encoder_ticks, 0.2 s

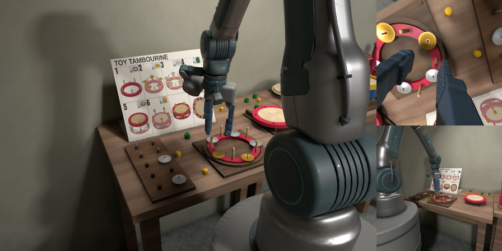R joints -2 15 129 4 35 30, 434 23 95, 2 4 -100, 52 86 4, 41. Torso joints 45. Camera -230 273 491, 85 -23 -48, -27 -96 -1
2025,2219,3513,2089,2444,2391,41,45

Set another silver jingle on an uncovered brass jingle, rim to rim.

1941,2231,3500,2091,2433,2582,41,45
